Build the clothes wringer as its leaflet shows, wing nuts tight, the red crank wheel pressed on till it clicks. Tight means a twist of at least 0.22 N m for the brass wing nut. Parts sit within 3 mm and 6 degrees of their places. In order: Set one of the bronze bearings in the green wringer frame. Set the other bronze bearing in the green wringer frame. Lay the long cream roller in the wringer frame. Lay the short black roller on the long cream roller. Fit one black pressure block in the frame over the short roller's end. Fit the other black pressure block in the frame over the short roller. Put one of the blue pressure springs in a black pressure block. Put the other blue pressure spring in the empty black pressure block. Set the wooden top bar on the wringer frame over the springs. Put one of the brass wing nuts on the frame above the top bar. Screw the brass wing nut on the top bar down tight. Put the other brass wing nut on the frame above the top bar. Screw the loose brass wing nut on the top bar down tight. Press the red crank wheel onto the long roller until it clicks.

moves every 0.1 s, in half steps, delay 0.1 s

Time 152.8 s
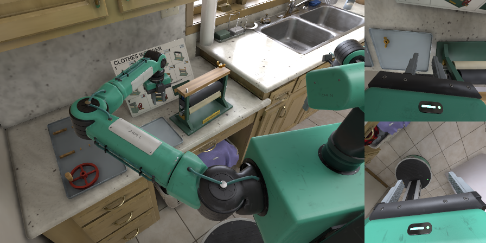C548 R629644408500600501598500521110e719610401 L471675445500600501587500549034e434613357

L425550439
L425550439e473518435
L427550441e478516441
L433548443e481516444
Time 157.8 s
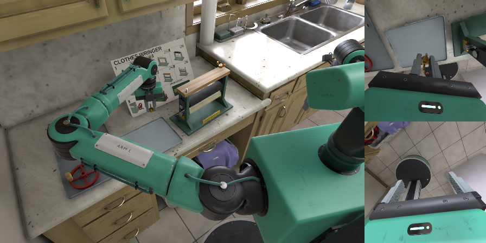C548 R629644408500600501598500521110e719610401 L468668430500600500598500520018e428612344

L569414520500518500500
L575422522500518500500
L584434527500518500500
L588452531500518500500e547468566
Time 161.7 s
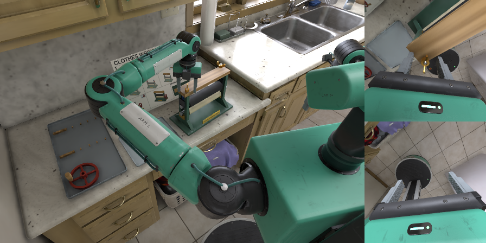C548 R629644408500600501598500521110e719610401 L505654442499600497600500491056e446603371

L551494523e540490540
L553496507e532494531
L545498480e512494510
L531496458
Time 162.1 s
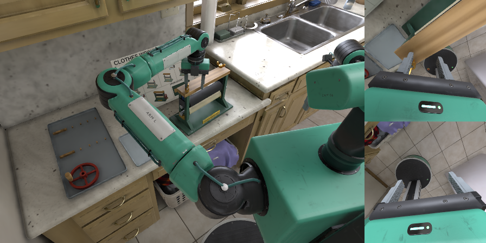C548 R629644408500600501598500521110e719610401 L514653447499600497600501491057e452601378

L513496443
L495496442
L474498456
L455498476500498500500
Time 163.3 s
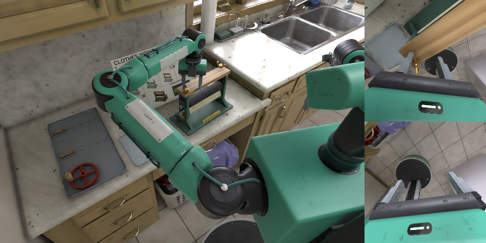C548 R629644408500600501598500521110e719610401 L511653446499600497600500492057e451601376

L533498460
L511496445
L490496443e471494466
L475496451
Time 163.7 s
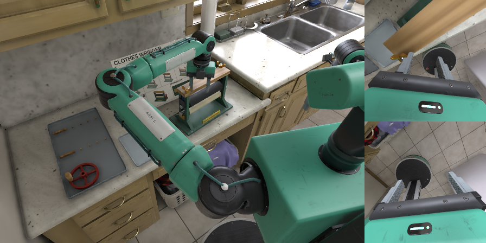C548 R629644408500600501598500521110e719610401 L518653440499600497600501491057e451601376

L457498473
L449500500
L459500526
L476500545
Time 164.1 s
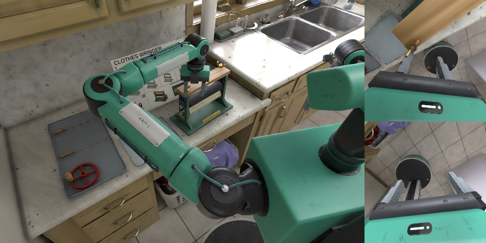C548 R629644408500600501598500521110e719610401 L511653435500600498600500491056e445601370

L498502553
L514502550
L535500533
L548498511e530492530
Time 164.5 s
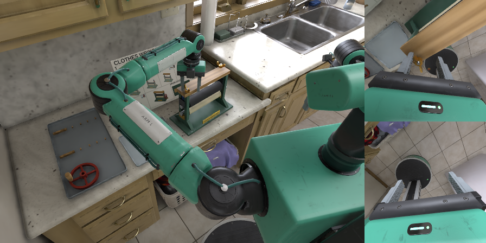C548 R629644408500600501598500521110e719610401 L509653445500600497600500492057e449602375

L545498480e516490513
L534496458e498492496
L514496445
L495496442
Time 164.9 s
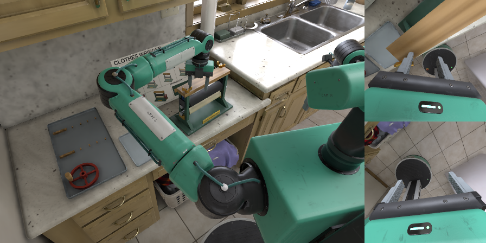C548 R629644408500600501598500521110e719610401 L518654443499600497600501491057e452600377

L473498455
L456498475
L449500502
L455500523
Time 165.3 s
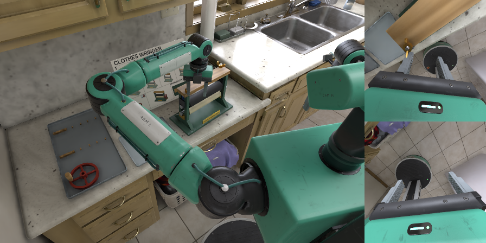C548 R629644408500600501598500521110e719610401 L514653435499600498600500491056e446601371

L472502541
L494502552e528500533
L519502549e535494539
L538500536
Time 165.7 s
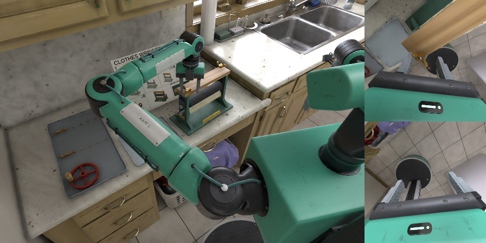C548 R629644408500600501598500521110e719610401 L508654442500600497600500492056e447602372

L548498508
L548496485
L534496461
L513496446
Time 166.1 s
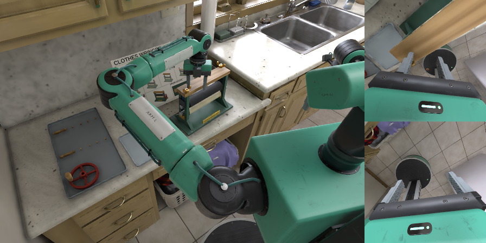C548 R629644408500600501598500521110e719610401 L516654445499600497600500492057e452601378

L490496443
L474498450e469498465
L456498472
L448498497
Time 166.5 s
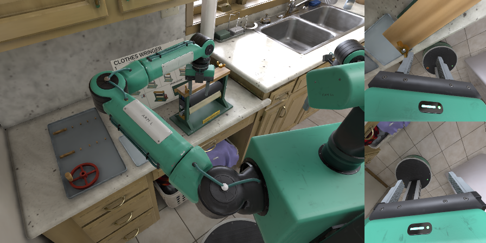C548 R629644408500600501598500521110e719610401 L516654435499600498600501491056e447601373

L459500526
L476502545
L497502554
L508502548
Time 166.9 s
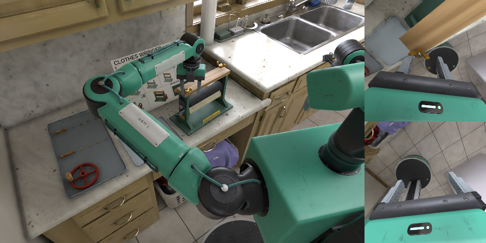C548 R629644407500600501598500521110e719610401 L508654439500600497600500491056e446602371

L493498512
L472496474e477496471
L472496467
hold
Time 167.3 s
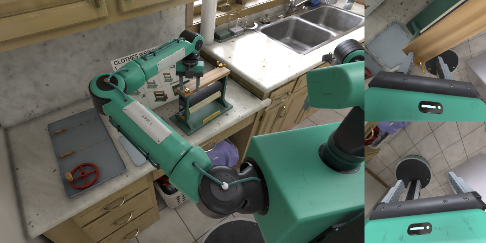C548 R629644408500600500598500521110e719610401 L507654443499600497600500492056e446602372

L500498497
hold
hold
L498498496
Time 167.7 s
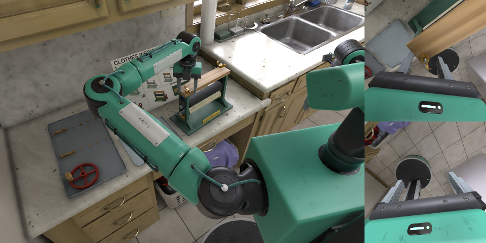C548 R629644408500600501598500521110e719610401 L505654441499600497600500492056e445602370

L497498495
hold
hold
L500498497
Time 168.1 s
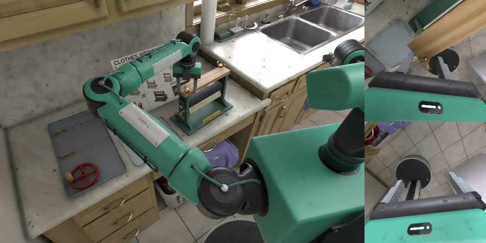C548 R629644408500600501598500521110e719610401 L505654441499600497600500492056e445602370

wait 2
L498498499500506500460
L498498499500514500460
L500498497501528498460
L500498497501540498467
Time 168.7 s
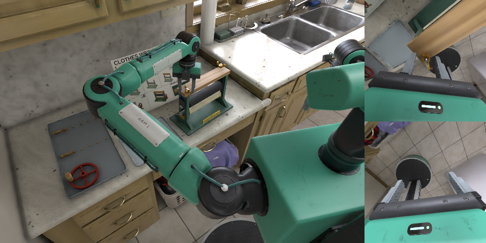C548 R629644408500600501598500521110e719610401 L504654441499600497599500487033e445602370

L497498497500542500500
L497498497498540499500
L497498497498538499500
L497498497501538498500
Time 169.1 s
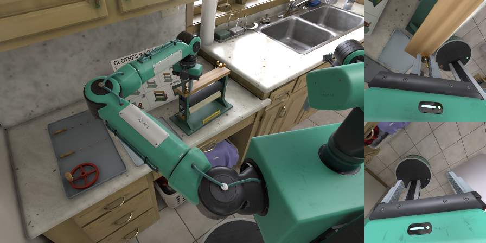C548 R629644408500600501598500521110e719610401 L505654441499600497591500459017e445604370

L497498497501538498500e502498501
L497498497498540499500
L497498497498540499500
L497498497498538499500
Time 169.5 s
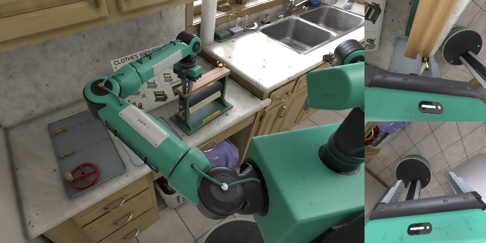C548 R629644408500600501598500521110e719610401 L505654441499600498577499436017e445604370

L497498497498538499500
L497498497500538497500
L497498497500530497500
L497498497498522499500
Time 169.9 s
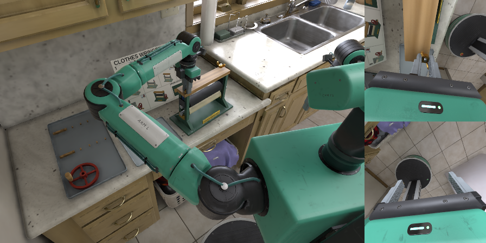C548 R629644408500600501598500521110e719610401 L505654441499600498557499418017e444605370

L500498497500500500500
hold
hold
hold
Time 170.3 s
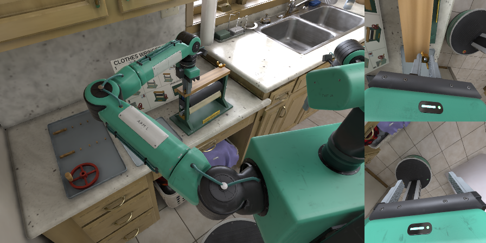C548 R629644408500600501598500521110e719610401 L505654441499600498554499416017e444606370

hold
L500498497500500500527
L500496497
L500494497
L498490499
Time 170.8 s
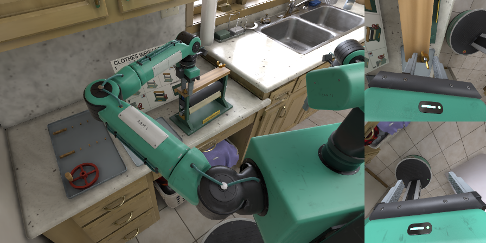C548 R629644408500600501598500521110e719610401 L505653441499600498554499416044e444606370

L498472499501500498500
L501452498504500498500
L501448498
L500460497
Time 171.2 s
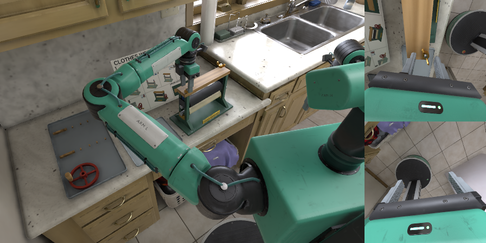C548 R629644408500600501598500521110e719610401 L505648441500600499554499416044e444604370

L500478497
hold
hold
hold
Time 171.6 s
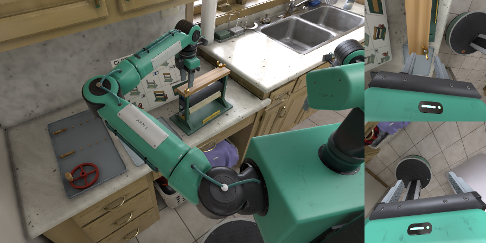C548 R629644408500600501598500521110e719610401 L505643441500600500554500416044e445602370

hold
L501500498
hold
hold
L501498498
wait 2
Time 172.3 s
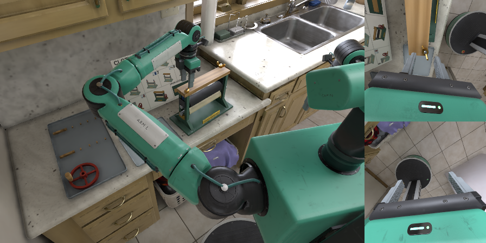C548 R629644408500600501598500521110e719610401 L505643441500600500554500416044e445602370

B500500503
B500500511
B499500522
B499500533
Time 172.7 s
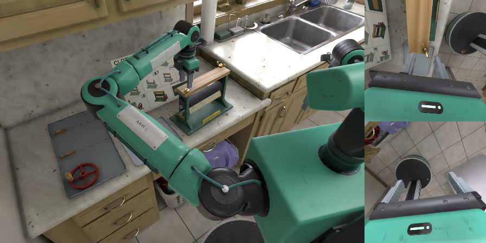C548 R627644409500600501597500523110e718610402 L503643439500600500555500417044e444602368

B498499545
B498499555
B498499564
B498499571
